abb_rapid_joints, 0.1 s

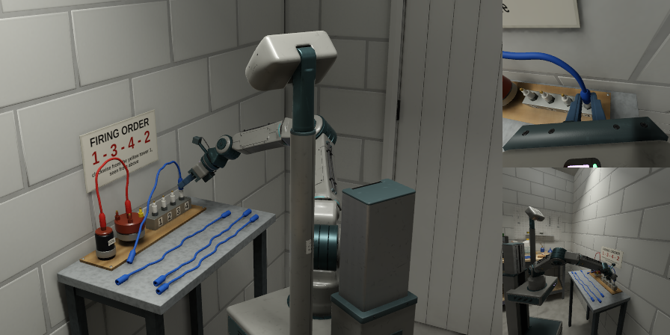R joints 39 56 60 83 -16 25 -42, 765 68 111, 55 54 -64, 69 -72 -2, 16. Torso joints 452. Base. Camera -1043 820 850, 82 -47 -33, -50 -87 -2
MoveAbsJ [39.4,55.8,60.2,83.4,-16.0,24.9,-41.5], vmax, fine, tool0;
g_MoveTo 15.7;
Set_torso [452.4];
Set_base [0.0,0.0,0.0];

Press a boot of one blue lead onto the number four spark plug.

MoveAbsJ [39.0,56.8,59.3,83.5,-16.3,24.4,-41.7], vmax, fine, tool0;
g_MoveTo 0.2;
